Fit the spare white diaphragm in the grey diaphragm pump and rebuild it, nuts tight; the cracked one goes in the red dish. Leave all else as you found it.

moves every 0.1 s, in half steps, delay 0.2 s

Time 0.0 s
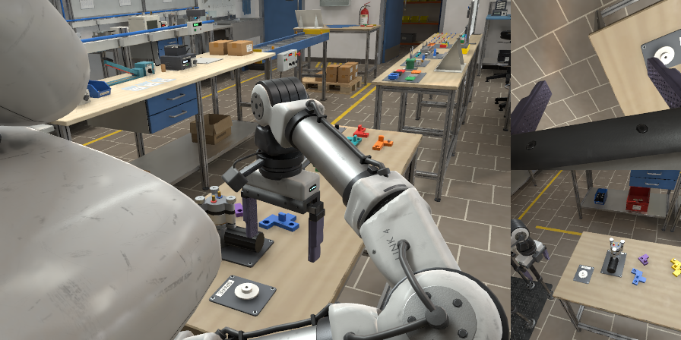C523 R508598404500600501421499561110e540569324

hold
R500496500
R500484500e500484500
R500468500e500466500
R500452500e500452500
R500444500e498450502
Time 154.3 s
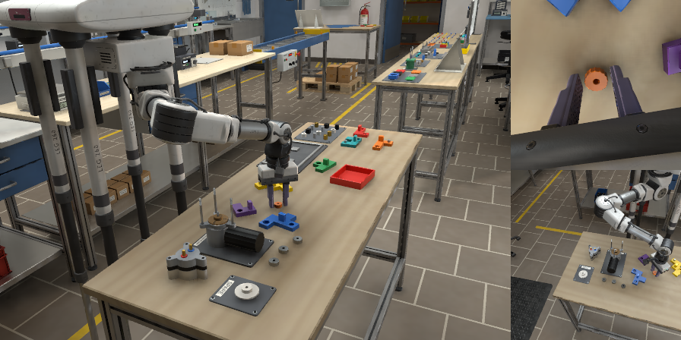C523 R512656553500600500403500475033e453571491

R465412459e430442489
R449410435e396444486
R435416419e368454486
R427422411e358462496
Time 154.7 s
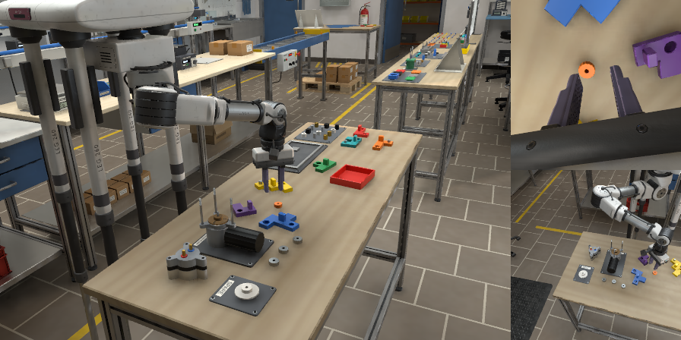C523 R507639548500600500403500475033e444561489

R422430407e356472506
R420438405e356482514
R420448401e364490524
R420456401e372500530
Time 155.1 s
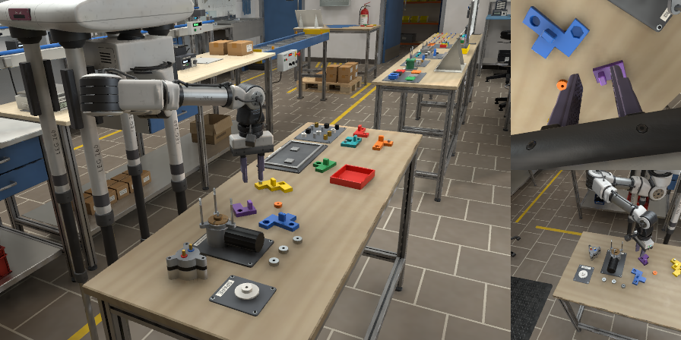C523 R493624530501600500403500475033e416553488

R425472409e391510532
R435490421e412512529
R455516447500500502500e446514519
R476540470
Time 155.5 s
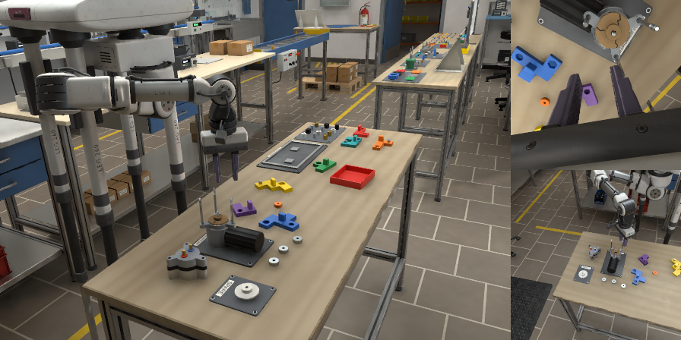C523 R477616510501600500403501475033e390553494

R492568488
R498584496
R502578500e506536488
R500560502e506524492
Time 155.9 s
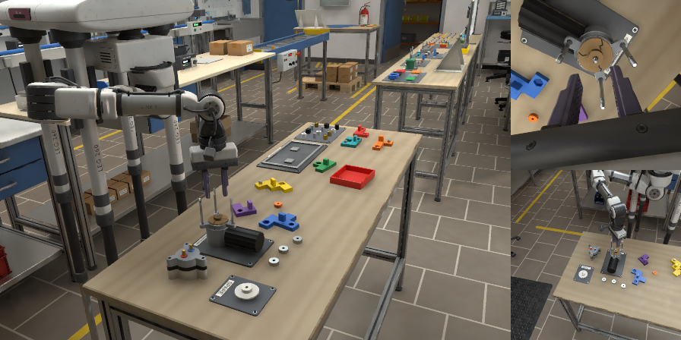C523 R472628504500600500403500475033e383560495

R500544500e504514496
R500536500500500500485
R502522500
hold
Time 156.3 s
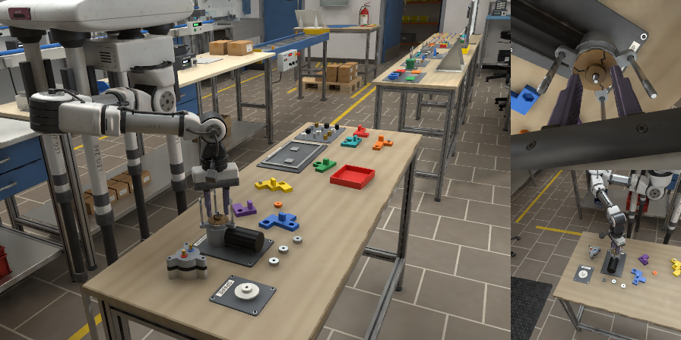C523 R472639504500600500403500475033e384565494

hold
hold
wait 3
R500482500
R500462500
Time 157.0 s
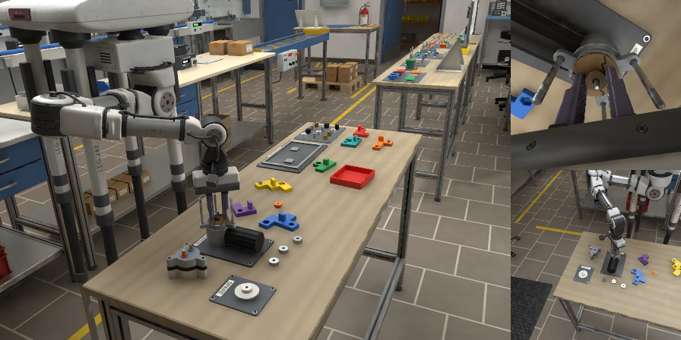C523 R472640504500600500403500475023e384565494

R500442500
R500432500
R500422500e494460510
R500418502e496456512
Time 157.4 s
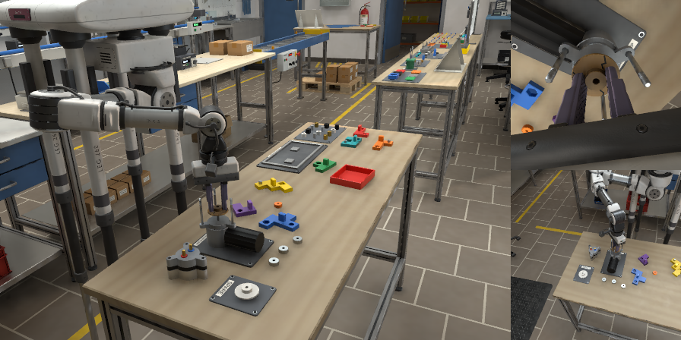C523 R472631505500600500403500475023e383563495

R508432506e504464506
R520454516e520474498
R545474535e550478483
R569486555e584478475
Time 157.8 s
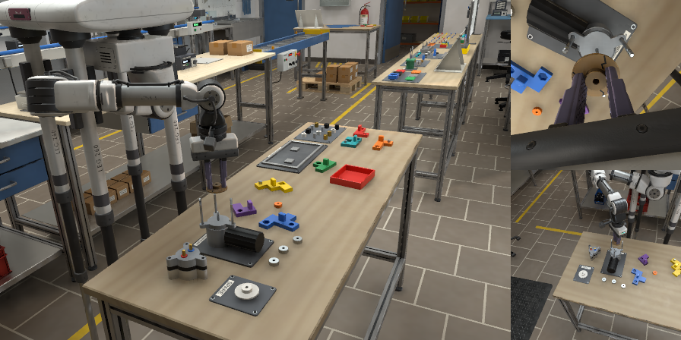C523 R473616505500600500403500475023e383555497

R591498573e611482468
R601506580e630486472
R605510584e640486482
R605512584500500498500e642486494
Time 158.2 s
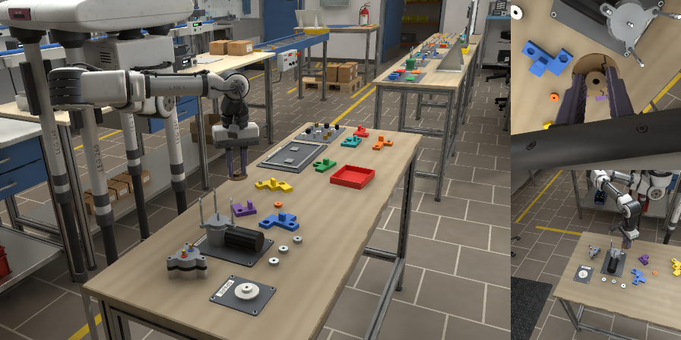C523 R488614517499600500403499475023e398550492

R605516586e642496502
R603518584e642502514
R603520584e640508524
R605518584e637510534
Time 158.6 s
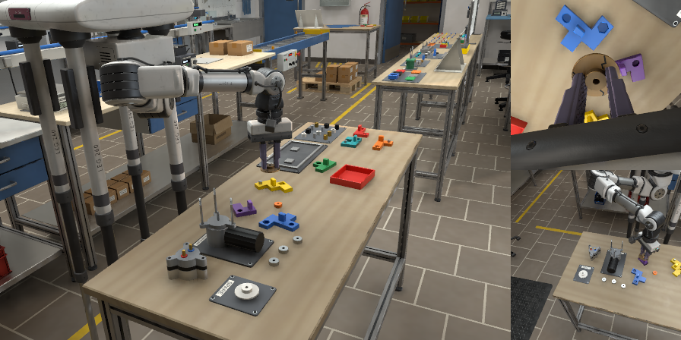C523 R509617535500600500403500475023e428548490

R605520584e633514544
R603522584e625518552
R603522582e619522560
R603522582e613524568
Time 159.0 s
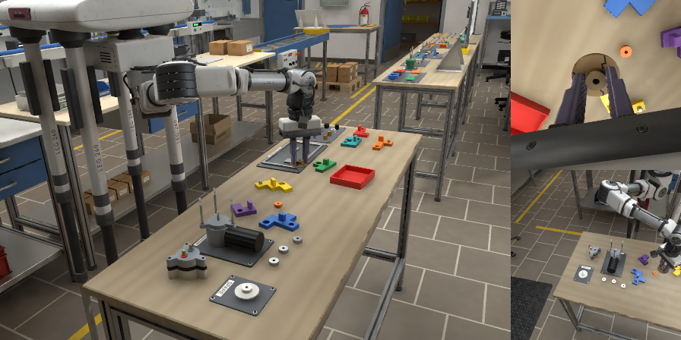C523 R531621552500600500403500475023e456550497

R603524582e607526576
R603526584e601530584
R603526582e593534590
R601526580e586534597
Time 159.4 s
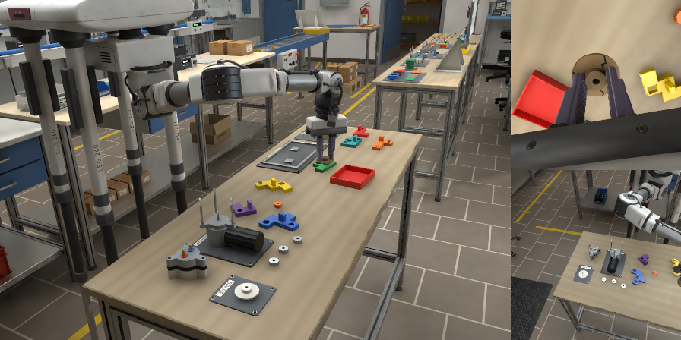C523 R552626569500600500403500475023e480554510

R595524574e576534599
R587522569e564532597
R567518553500500500500
R547512535
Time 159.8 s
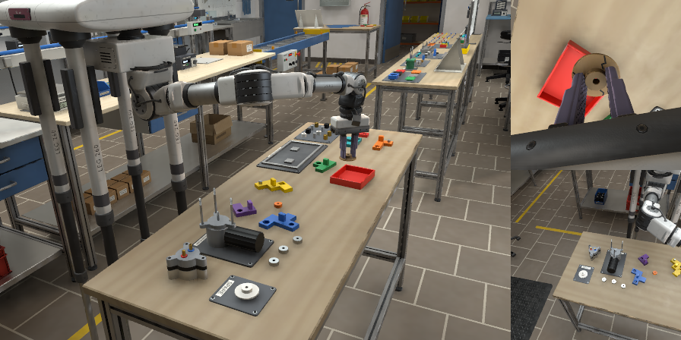C523 R572630586500600500403500475023e498561530

R524506514
hold
hold
hold
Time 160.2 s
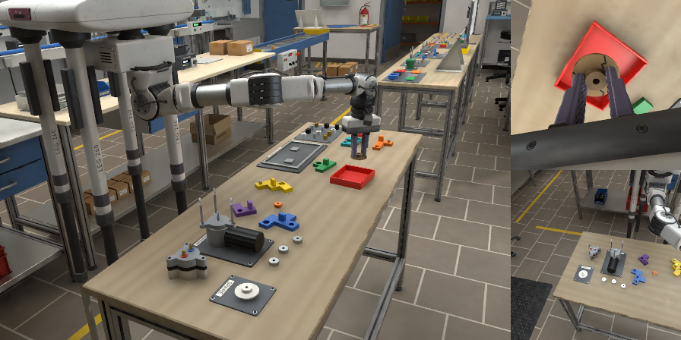C523 R580632592500600500403500475023e505566543

R498520512
R494544528
R493570540498500500500e510532522
R493582542e510536526
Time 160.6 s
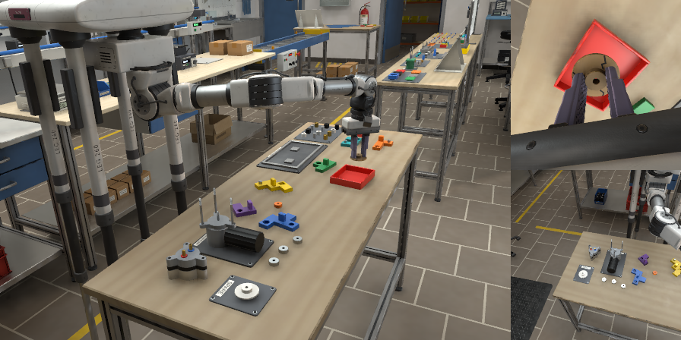C523 R580635594500600500403500475023e505567543

R493580532e508538520
R496570514e506536508
R500546502e502524504
R500532500500500498510e500514500
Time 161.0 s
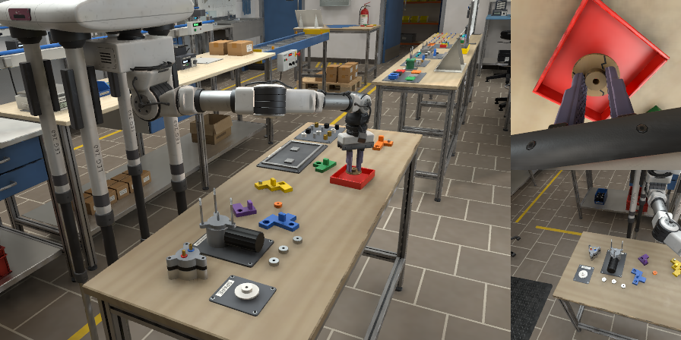C523 R578650601500600499403499475023e507574548

R500514500
hold
hold
hold
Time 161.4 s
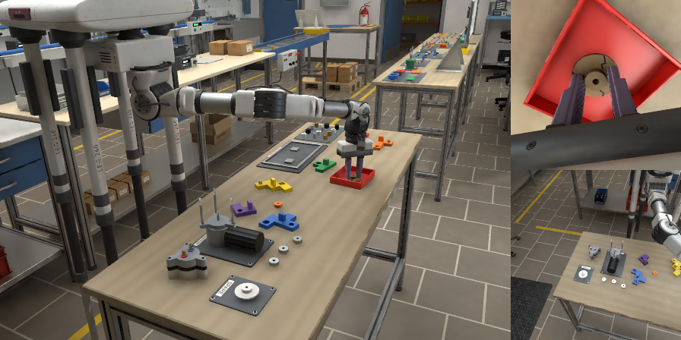C523 R578656601501600500403501475033e507577548

hold
R500480498
R498456496
R492442482
R479446462
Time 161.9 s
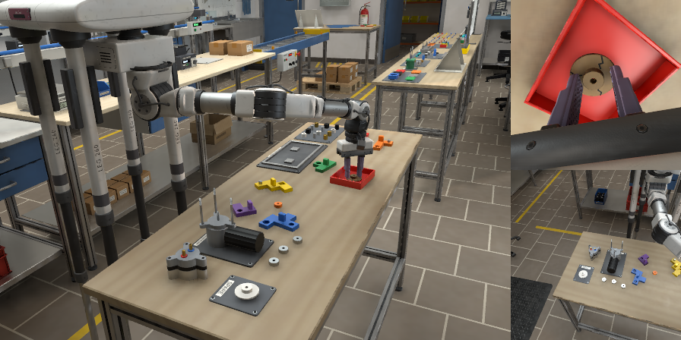C523 R578652601501600500403501475033e507575547

R463456429e469462426
R448464405e450460403
R438472387e438466393
R434478383e428470395
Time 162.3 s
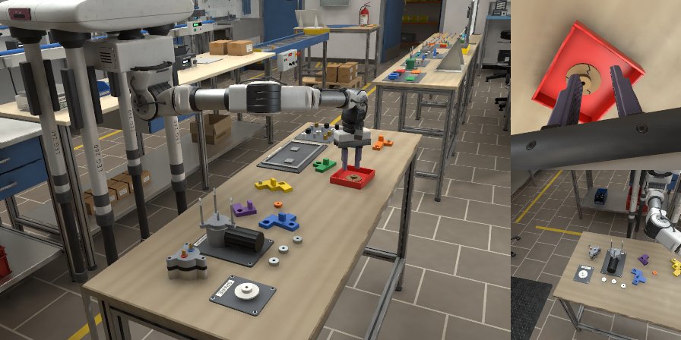C523 R573643591501600499403501475033e504570539

R434484379e422476401
R432488379e416482407
R434490379e411480415
R432492379e407482424
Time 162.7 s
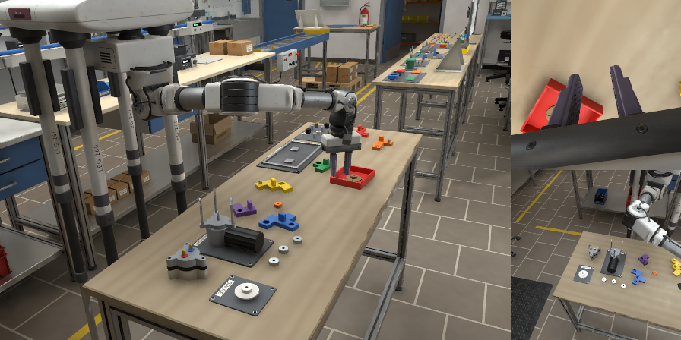C523 R560639567501600499403501475033e489564518

R432494379e403488430
R434496379e403494438
R434498379502500502500e403492448
R434498379e403492456
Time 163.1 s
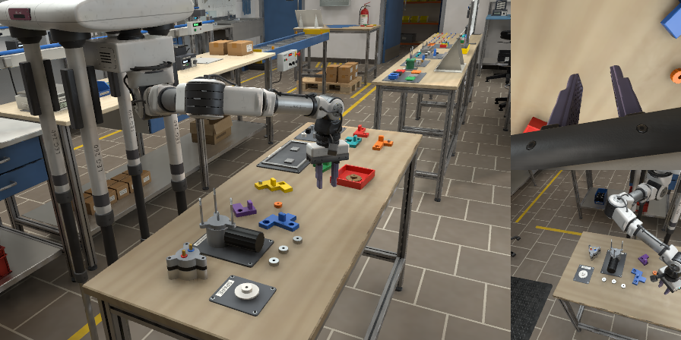C523 R546638542501600499403501475033e470560501

R432498379e403494462
R432500381e405498468
R432500381e412498475
R434502381e416500481
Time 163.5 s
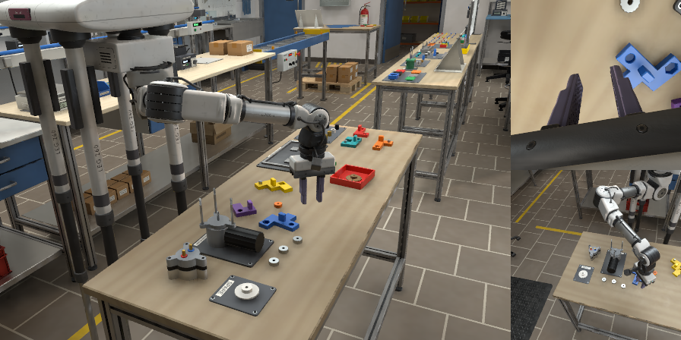C523 R532637518501600500403501475033e450559492

R434502379e418504485
R432502379e424508489
R432502379e430508493
R434504381e440512495
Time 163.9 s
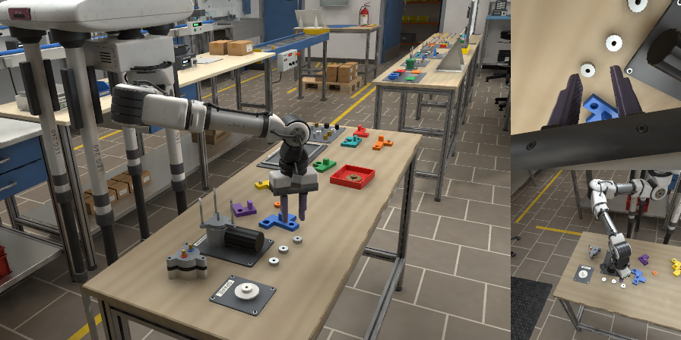C523 R517638490500600500403500475033e428560487

R434504381e448512497
R434504383500500500500e454512499
R436504389e462510501
R444504399e474512500
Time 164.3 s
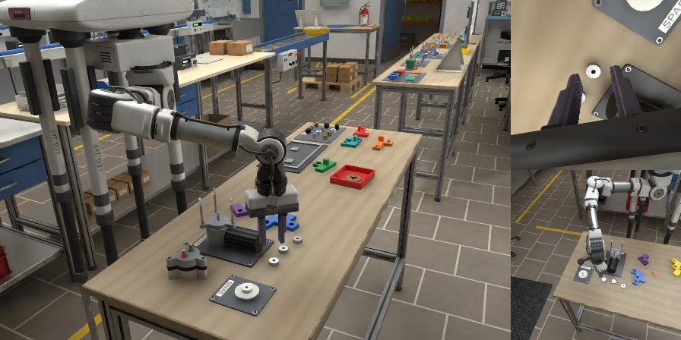C523 R505638468500600500403500475033e419562486

R457504423e488512498
R469504446e494510498
R484502472
hold
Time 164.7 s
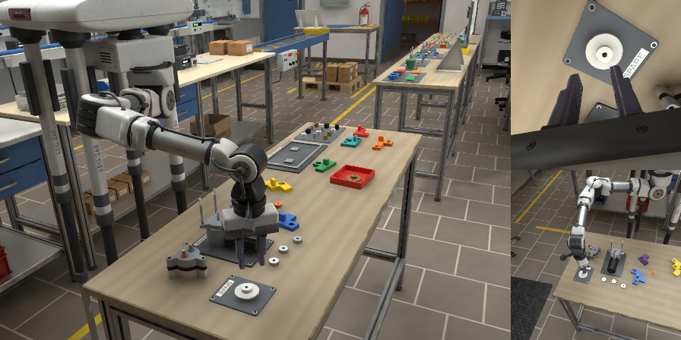C523 R495639450500600500403500475033e413564486

hold
hold
hold
R500520506
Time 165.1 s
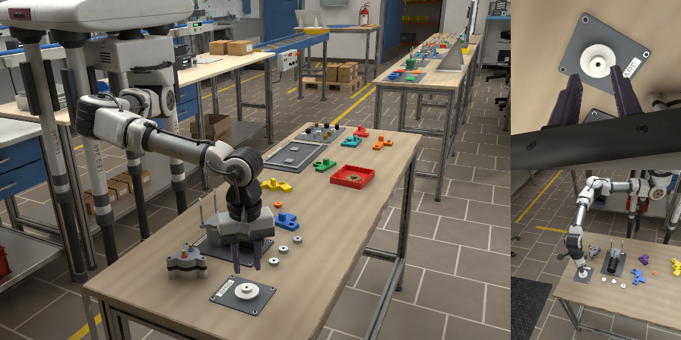C523 R493639447500600499403500475033e413565486

R496542510
R494558510
R496558506e504526496
R498550504e504518498
R500536502500500500485
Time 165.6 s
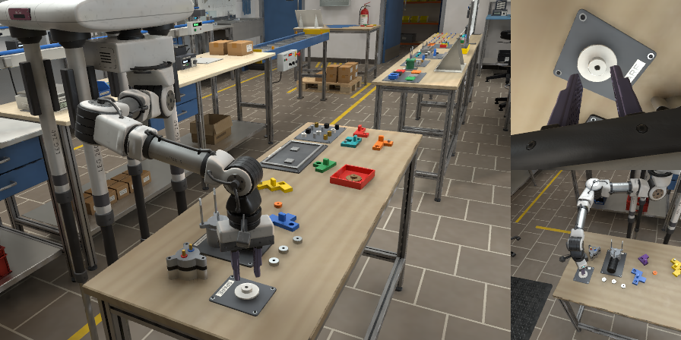C523 R493646449500600500403500475033e412569486

R500518500
R500506500
hold
hold
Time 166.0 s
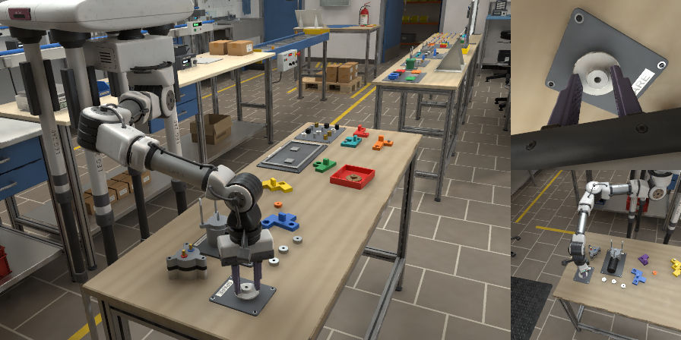C523 R492654449500600500403500475033e413572485

hold
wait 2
R500484500
R500468500
R498446504
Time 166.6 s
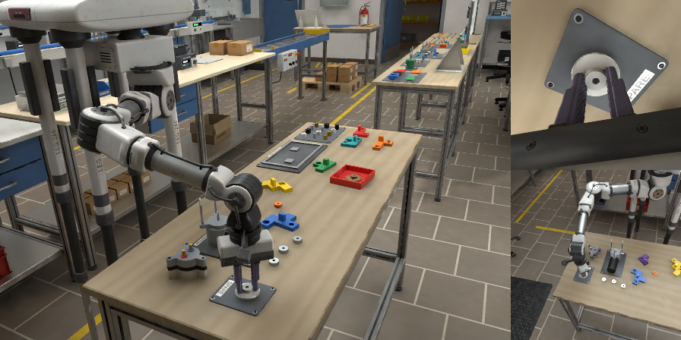C523 R492654449500600500403500475023e413572485

R494432514e484458506
R485414540e470442510
R475406566e454436517
R467410589e442436523
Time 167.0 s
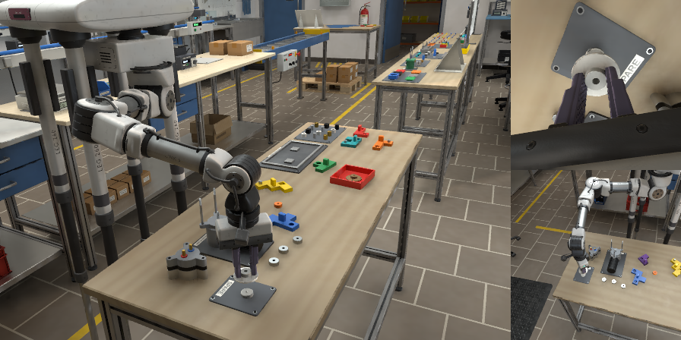C523 R492642451500600499403500475023e411567486

R464418603e440438529
R460428611e439444533
R458436617e436476527
R456446619e438488525
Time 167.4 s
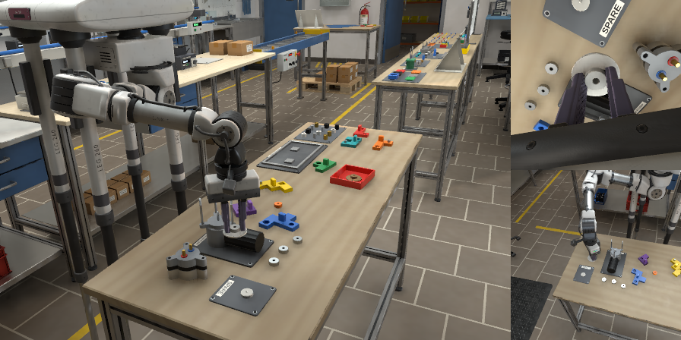C523 R485625470500600499403500475023e399554491

R458458619e446484527
R462476609e456500519
R468496593e466526507
R479526560
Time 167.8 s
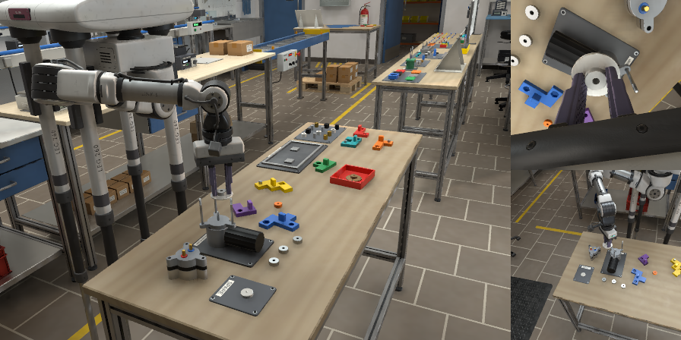C523 R476615494500600499403500475023e387548497

R490550530
R498564510500500500500
R500566502
R500558500e504524492
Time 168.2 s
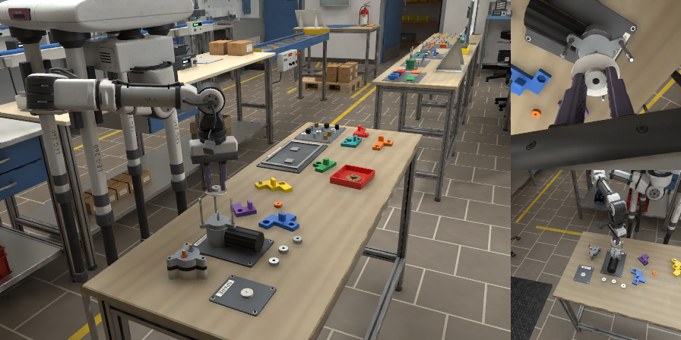C523 R473621504500600500403500475023e383553497

R500544500e504518494
R500526500e502510496
Re500506498
hold
